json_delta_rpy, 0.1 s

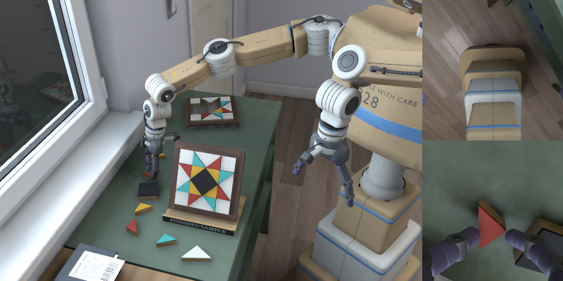R 489 -555 854, 20 -6 -98, 32 95 0, 24, tips 0 -20 146, 0 20 147. L 347 -11 1073, 0 0 -100, 0 -100 0, 126, tips 0 75 146, 0 -74 147. Base. Camera 985 342 1730, -52 -61 -60, -75 66 -3

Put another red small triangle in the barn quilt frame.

{}
